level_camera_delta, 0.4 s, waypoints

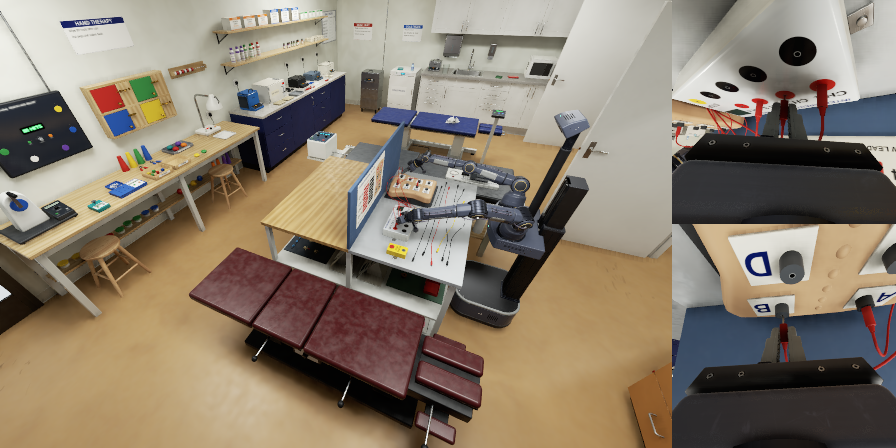R 531 1140 2003, -63 72 30, -43 0 -90, 11. L 400 1179 1428, -29 72 64, -91 0 -42, 11. Base. Camera 1270, -1 64 77, 100 2 0

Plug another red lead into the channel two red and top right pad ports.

R501507500500500500489 L500502499499500500489 B500500500
